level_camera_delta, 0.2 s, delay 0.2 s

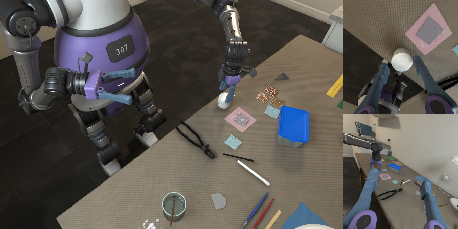R -124 504 519, 100 7 1, 1 -1 -100, 100. L 224 724 703, 0 100 0, 19 0 -98, 58. Camera 797, 0 78 63, 100 0 0

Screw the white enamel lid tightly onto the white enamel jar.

R500500500 L500500500500500500472
